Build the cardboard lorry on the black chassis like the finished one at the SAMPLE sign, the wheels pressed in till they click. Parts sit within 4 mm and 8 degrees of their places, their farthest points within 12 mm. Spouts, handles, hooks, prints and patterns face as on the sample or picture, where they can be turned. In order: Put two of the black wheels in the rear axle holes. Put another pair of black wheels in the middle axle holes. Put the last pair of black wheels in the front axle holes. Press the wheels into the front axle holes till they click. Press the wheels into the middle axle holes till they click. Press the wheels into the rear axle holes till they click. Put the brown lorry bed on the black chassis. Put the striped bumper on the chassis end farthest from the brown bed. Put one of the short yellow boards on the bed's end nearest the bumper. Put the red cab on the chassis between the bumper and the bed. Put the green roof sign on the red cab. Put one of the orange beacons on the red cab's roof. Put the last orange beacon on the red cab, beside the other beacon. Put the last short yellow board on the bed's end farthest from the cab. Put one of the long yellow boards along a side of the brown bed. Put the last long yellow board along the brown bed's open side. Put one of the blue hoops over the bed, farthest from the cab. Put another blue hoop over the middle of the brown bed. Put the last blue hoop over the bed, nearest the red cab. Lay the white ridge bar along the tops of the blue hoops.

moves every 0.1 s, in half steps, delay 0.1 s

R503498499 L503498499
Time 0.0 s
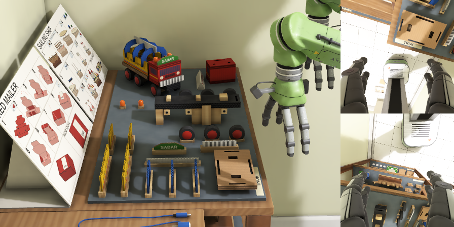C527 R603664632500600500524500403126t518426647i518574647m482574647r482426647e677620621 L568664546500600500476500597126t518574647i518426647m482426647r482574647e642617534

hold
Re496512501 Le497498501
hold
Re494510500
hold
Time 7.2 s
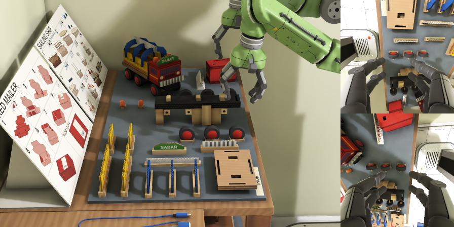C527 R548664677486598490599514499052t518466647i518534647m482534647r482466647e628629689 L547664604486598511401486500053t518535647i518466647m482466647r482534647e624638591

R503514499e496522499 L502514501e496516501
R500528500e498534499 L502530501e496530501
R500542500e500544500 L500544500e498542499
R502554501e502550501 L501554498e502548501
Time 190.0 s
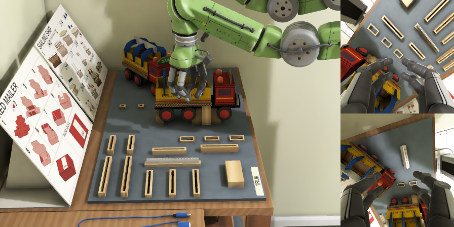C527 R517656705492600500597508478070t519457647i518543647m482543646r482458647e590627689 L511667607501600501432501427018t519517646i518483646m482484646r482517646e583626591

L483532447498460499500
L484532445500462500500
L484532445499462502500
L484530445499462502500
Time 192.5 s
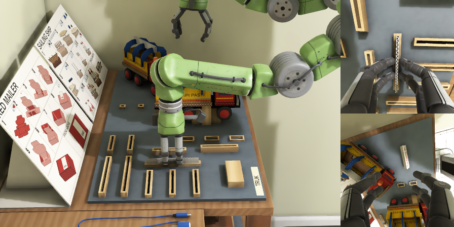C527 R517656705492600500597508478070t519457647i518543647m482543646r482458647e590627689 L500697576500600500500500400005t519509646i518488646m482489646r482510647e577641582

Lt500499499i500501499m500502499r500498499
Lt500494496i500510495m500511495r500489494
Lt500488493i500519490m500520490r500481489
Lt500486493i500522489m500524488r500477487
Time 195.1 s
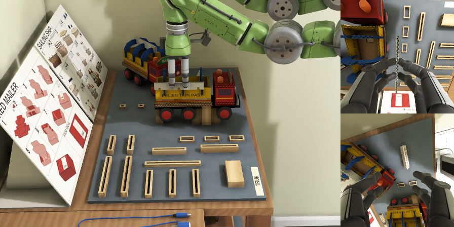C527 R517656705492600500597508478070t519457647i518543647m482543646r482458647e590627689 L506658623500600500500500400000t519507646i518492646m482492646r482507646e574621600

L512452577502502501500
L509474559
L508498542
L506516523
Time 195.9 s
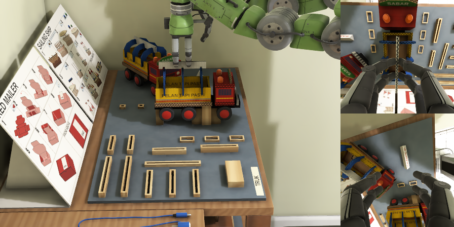C527 R517656705492600500597508478070t519457647i518543647m482543646r482458647e590627689 L508654641500600500499500400000t519507646i518492646m482492646r482507646e572619607

hold
L503500499494498500500
L504500499489498501500
L504502499491500501500
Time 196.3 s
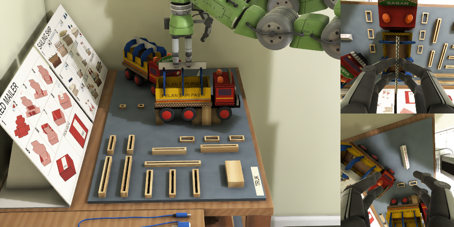C527 R517656705492600500597508478070t519457647i518543647m482543646r482458647e590627689 L508654641500600497500497400000t519507646i518492646m482492646r482507646e572619608

L503506499496500501500e501496504
L501508498e500496500
L503506497e500498500
L503502497500500500500
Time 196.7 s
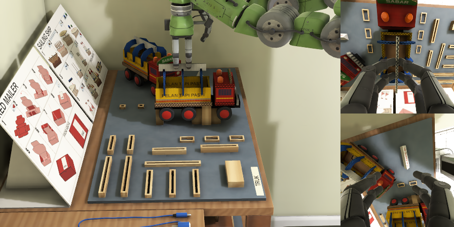C527 R517656705492600500597508478070t519457647i518543647m482543646r482458647e590627689 L509656641500600494500494400000t519507646i518492646m482492646r482507646e573617608

hold
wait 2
L503504499
L503508499501500498500
L503510497
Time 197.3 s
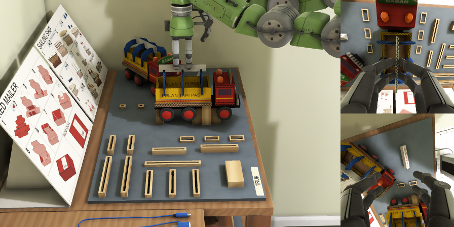C527 R517656705492600500597508478070t519457647i518543647m482543646r482458647e590627689 L509657641500600494500494400000t519507646i518492646m482492646r482507646e573618609

L501512496
L501514498
L503514499
Lm500519491r500477487
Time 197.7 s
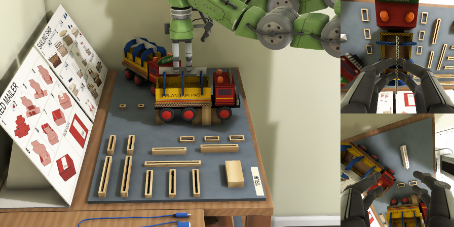C527 R517656705491600500597508478070t519457647i518543647m482543646r482458647e590627689 L509659641501600494500494400000t519507646i518492646m482492645r482507646e573620608

hold
L499510497
hold
L503504497
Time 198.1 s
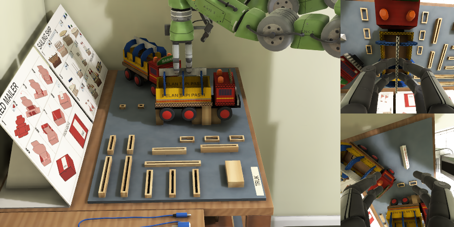C527 R517656705492600500597508478070t519457647i518543647m482543646r482458647e590627689 L509659641501600495500495400000t519507646i518492645m482492646r482507646e572620608

hold
L503506497
L503508497
L503510497
L503512497
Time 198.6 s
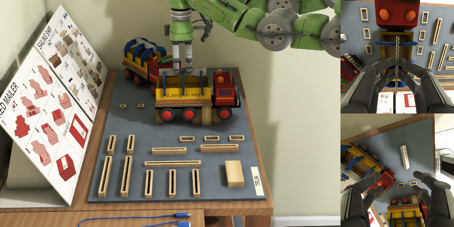C527 R517656705491600500597508478070t519457647i518543647m482543646r482458647e590627689 L509659641501600495500495400000t519507646i518492645m482492646r482507646e573620608

Le505476497
Le505476497
Le505476497
Le505476497
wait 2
L503510497t500489495i500514494m500515494r500483491
L503508497t500496498i500505498m500505498r500494497
L503506497t500501500i500499500m500499500r500501500
L503504497t500501500i500499500m500499500r500501500e501494498
Lt500502500i500498500m500498500r500501500e500494500
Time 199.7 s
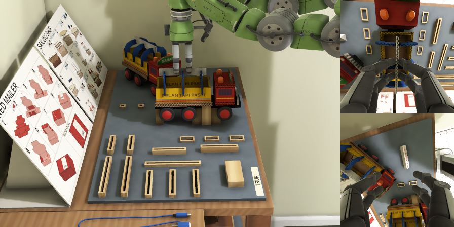C527 R517656705492600500597508478070t519457647i518543647m482543646r482458647e590627689 L509660641501600495500495400002t519508646i518490646m482490646r482508646e573619608

Lt500502500i500498500m500498500r500502500
Lt500506500i500495500m500495500r500507500
Lt500507500i500493500m500494500r500508500
Li500495500
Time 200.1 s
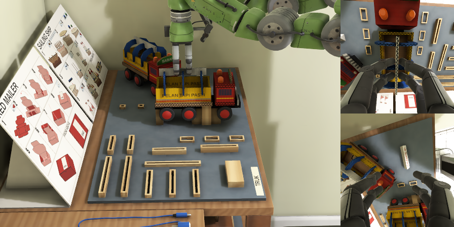C527 R517656705492600500597508478070t519457647i518543647m482543646r482458647e590627689 L509660641501600494500494400010t519513646i518487646m482486646r482512646e573619608

Li500498501m500498501
L501490498t500501501
L501476498t500502500i500499500m500499500r500502500
L501464490t500507500i500493500m500493500r500507500
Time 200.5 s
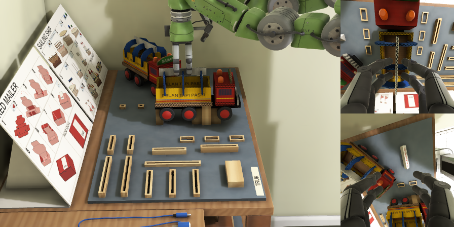C527 R517656705492600500597508478070t519457647i518543647m482543646r482458647e590627689 L509659641501600494500494400018t519517646i518483647m482483647r482517646e573618608

L501458475501500503500t500513500i500487500m500487500r500512500
L500468448503500505500t500516500i500483500m500483500r500516500
L498484420504500508500t500517500i500482500m500482500r500518500
L495496400503500511500t500514500i500485500m500485500r500516500
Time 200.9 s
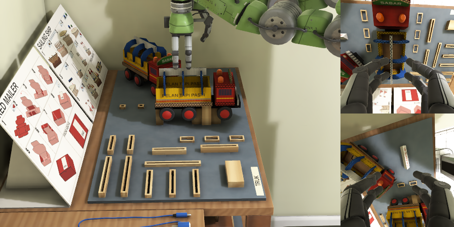C527 R517656705492600500597508478070t519457647i518543647m482543646r482458647e590627689 L508652633498600496500496400047t519532646i518469647m482469647r482530646e576616603

L495500394503500511500r500510500
L495502394503500511500
L495500400503500509500
L497500422502500507500
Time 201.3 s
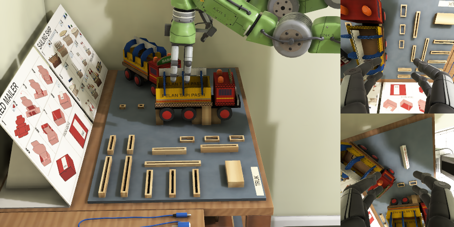C527 R517656704492600500597508478070t519457647i518543647m482543646r482458647e590627689 L506652613490600499500499400069t519543646i518458647m482458647r482542646e580620595

L499500449500500506500
L500500473
hold
hold
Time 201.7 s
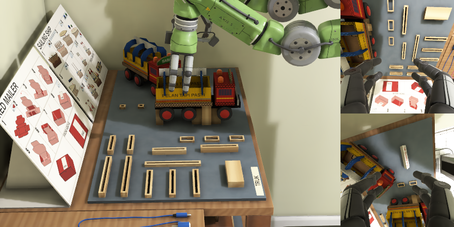C527 R517656705492600500597508478070t519457647i518543647m482543646r482458647e590627689 L505652601486599500500500400070t519543646i518457647m482457647r482542646e583623590

hold
hold
hold
hold
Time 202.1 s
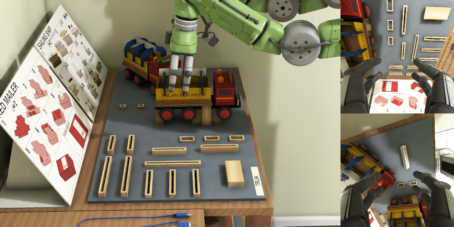C527 R517656705492600500597508478070t519457647i518543647m482543646r482458647e590627689 L505652601486599500500500400070t519543646i518457647m482457647r482542646e583623590

hold
hold
hold
hold
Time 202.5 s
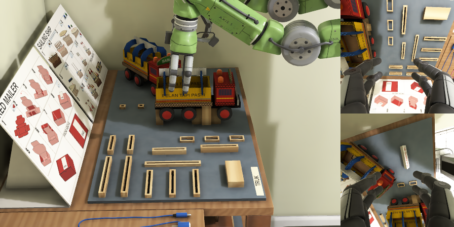C527 R517656705492600500597508478070t519457647i518543647m482543646r482458647e590627689 L505652601486599500500500400070t519543646i518457647m482457647r482542646e583623590

hold
hold
hold
hold
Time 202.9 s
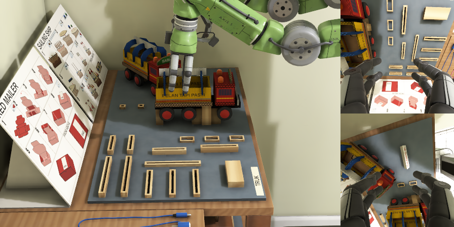C527 R517656705492600500597508478070t519457647i518543647m482543646r482458647e590627689 L505652601486599500500500400070t519543646i518457647m482457647r482542646e583623590

done
